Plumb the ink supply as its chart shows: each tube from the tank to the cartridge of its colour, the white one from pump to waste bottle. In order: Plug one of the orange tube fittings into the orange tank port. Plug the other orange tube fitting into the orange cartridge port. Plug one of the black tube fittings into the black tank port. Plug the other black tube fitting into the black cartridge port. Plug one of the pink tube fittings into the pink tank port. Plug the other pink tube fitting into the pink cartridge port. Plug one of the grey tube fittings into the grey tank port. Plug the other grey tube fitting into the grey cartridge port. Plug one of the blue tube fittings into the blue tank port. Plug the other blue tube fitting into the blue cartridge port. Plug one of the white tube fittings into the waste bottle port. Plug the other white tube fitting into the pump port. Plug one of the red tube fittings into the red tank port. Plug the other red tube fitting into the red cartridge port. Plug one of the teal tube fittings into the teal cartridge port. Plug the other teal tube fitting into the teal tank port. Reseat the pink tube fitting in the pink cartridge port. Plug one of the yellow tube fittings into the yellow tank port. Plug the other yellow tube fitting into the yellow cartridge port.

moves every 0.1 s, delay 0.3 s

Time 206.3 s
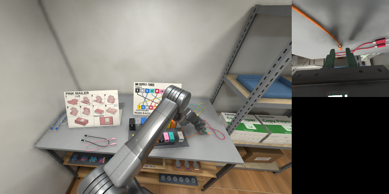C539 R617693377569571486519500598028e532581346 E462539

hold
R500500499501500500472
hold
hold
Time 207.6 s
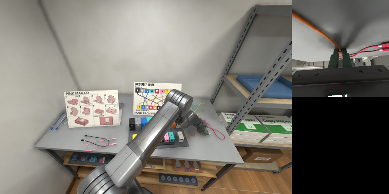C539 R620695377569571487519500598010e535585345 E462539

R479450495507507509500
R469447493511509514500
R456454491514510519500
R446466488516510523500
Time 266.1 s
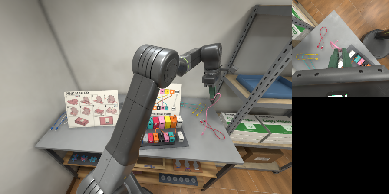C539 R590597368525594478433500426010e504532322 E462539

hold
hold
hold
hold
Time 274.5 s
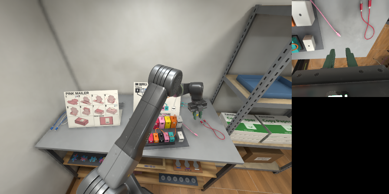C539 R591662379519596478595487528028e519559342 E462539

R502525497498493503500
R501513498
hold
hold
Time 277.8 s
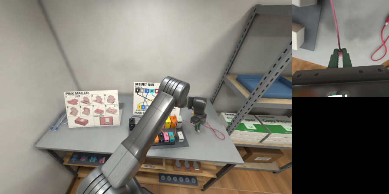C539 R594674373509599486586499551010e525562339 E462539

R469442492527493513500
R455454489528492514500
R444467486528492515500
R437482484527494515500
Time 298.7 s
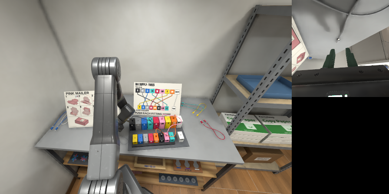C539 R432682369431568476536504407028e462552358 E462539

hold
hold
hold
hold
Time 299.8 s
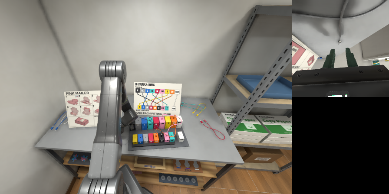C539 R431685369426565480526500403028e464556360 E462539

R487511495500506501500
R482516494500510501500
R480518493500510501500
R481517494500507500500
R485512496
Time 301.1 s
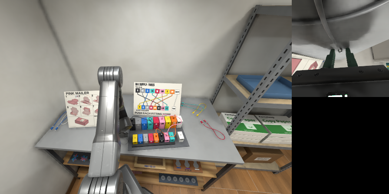C539 R419696367423563491512500401028e459564366 E462539

hold
hold
hold
hold
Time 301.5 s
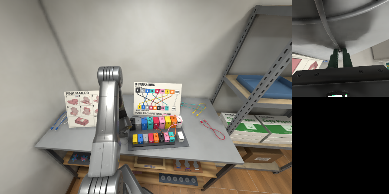C539 R419696367423563491512500401011e459564366 E462539

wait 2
R500497498501500500500
R500493499502499500500
R501488499504497501500
R501483499506495501500
R501477499510491502500
R501472499513488502500
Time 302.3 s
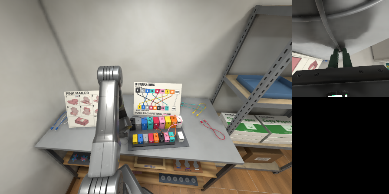C539 R419694367423563491513502401011e459562364 E462539

R501467499517485503500
R501463499520482503500
R502458499524479504500
R502455499527476504500
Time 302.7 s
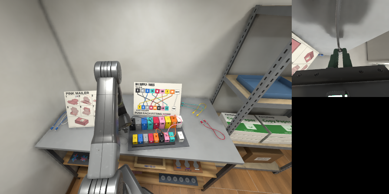C539 R419686367423563491524515404011e459555360 E462539

R503451499531472504500
R503449499534469504500
R503450499535468504500
R503451499536466504500
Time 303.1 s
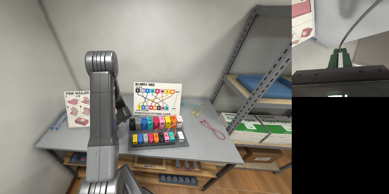C539 R420669367423563489549547426011e459541348 E462539

R503453500536465504500
R503454500536465503500
R502454500536465503500
R502453499536464502500
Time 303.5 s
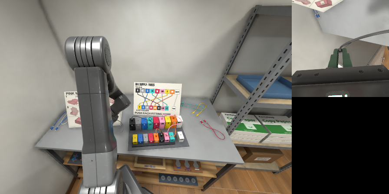C539 R422645367426566486567574497011e459524325 E462539

R502454500535464501500
R502456500533465501500
R501460500530467501500
R500464500527470500500
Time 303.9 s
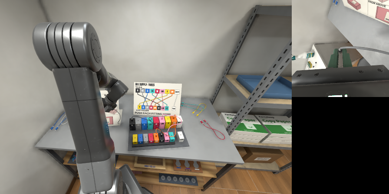C539 R423628368431571486552562558011e459517311 E462539

R500469500523473499500
R500473500520476499500
R499477501516480500500
R498480500513483500500
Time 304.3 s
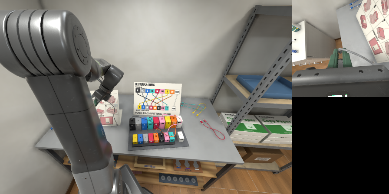C539 R424609368439578488508522597011e459513295 E462539

R499486500510487499500
R498490500508490499500
R498495500504493500500
R498499499502496500500
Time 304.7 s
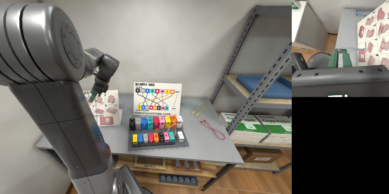C539 R423600368443581489482501598011e459512291 E462539

hold
hold
hold
hold
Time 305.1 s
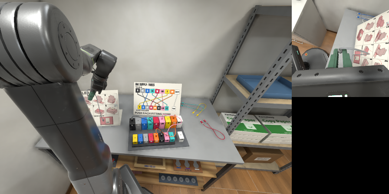C539 R423598369445583489472494596011e459512289 E462539

hold
hold
hold
hold
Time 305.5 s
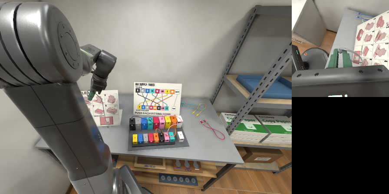C539 R423598369445583489471494596011e459512289 E462539

hold
hold
hold
hold
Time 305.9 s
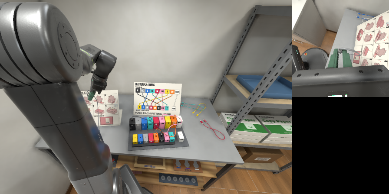C539 R423598369445583489471494596011e459512289 E462539

hold
hold
hold
hold
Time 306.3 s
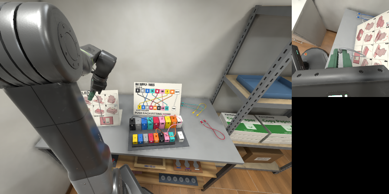C539 R423598369445583489471494596011e459512289 E462539

hold
hold
hold
hold
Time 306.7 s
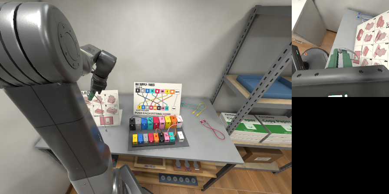C539 R423598369445583489471494596011e459512289 E462539

hold
hold
hold
hold
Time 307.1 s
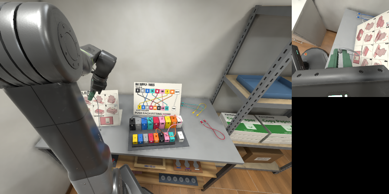C539 R423598369445583489471494596011e459512289 E462539

hold
hold
hold
hold
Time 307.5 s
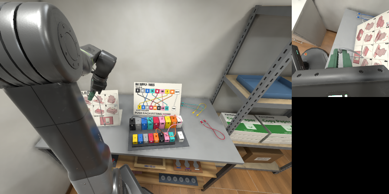C539 R423598369445583489471494596011e459512289 E462539

hold
hold
hold
hold
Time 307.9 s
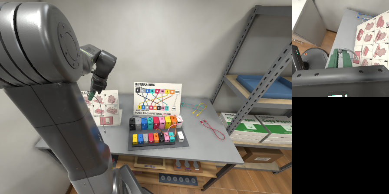C539 R423598369445583489471494596011e459512289 E462539

hold
hold
hold
hold
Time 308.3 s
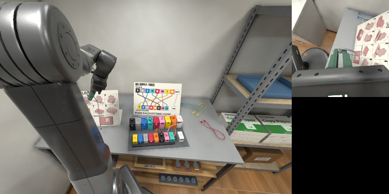C539 R423598369445583489471494596011e459512289 E462539

hold
hold
hold
hold
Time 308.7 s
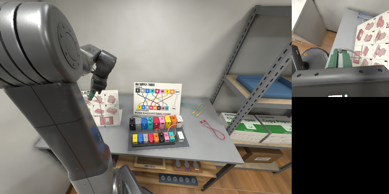C539 R423598369445583489471494596011e459512289 E462539

hold
hold
hold
hold
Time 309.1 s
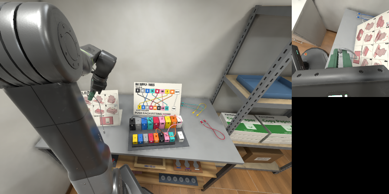C539 R423598369445583489471494596011e459512289 E462539

hold
hold
hold
hold
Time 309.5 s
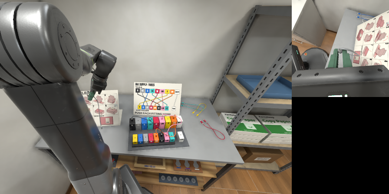C539 R423598369445583489471494596011e459512289 E462539

hold
hold
hold
hold
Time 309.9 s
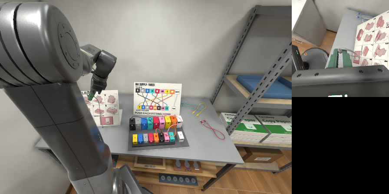C539 R423598369445583489471494596011e459512289 E462539

hold
hold
hold
hold
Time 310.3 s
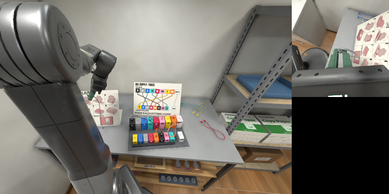C539 R423598369445583489471494596011e459512289 E462539

hold
hold
hold
hold
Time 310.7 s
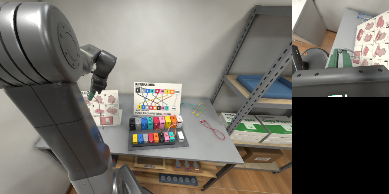C539 R423598369445583489471494596011e459512289 E462539

hold
hold
hold
hold
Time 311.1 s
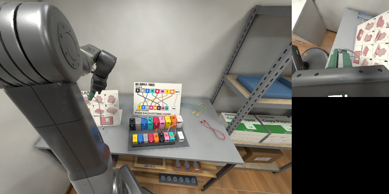C539 R423598369445583489471494596011e459512289 E462539

hold
hold
hold
hold
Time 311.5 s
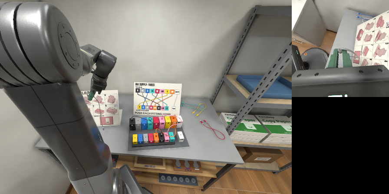C539 R423598369445583489471494596011e459512289 E462539

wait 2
R500503494
R501508488
R502517479
R505527475
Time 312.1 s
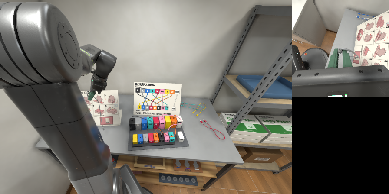C539 R423598369445583489471494596011e459512289 E462539

R512539485496500498500
R521547500493499497500
R533544518493498497500
R543535530496497498500
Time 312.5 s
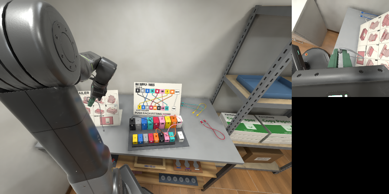C539 R424605361445583489471494596011e460511286 E462539

R549526535499494499500
R550523536501491499500
R550522536503489499500
R550523535504487500500
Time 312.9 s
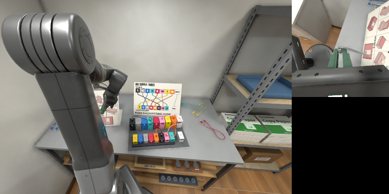C539 R437623367448583480469503595011e460515305 E462539

R549527533503486501500
R548531531502485501500
R547535527501485502500
R545539523500486502500
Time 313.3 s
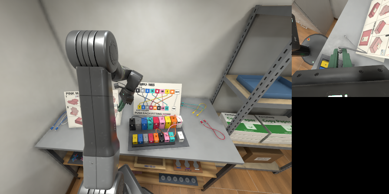C539 R461634383452584474452500588011e469528332 E462539

R542544520500488503500
R535546516499489503500
R518542505497490503500
R500535494495491502500
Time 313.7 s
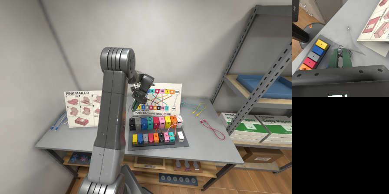C539 R481650394455582464435498576011e479546351 E462539

R491521489496494501500
R491508489
R495501492
hold
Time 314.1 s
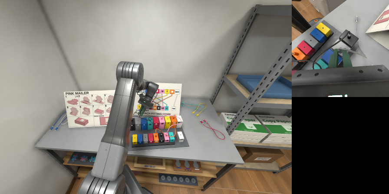C539 R487666396457578455426498567011e482558359 E462539

R499499499
hold
hold
hold
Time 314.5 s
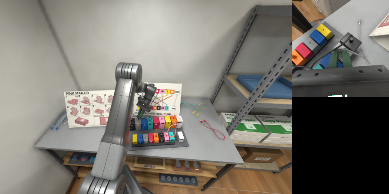C539 R485669393458577453425499566011e481558360 E462539

hold
hold
hold
hold
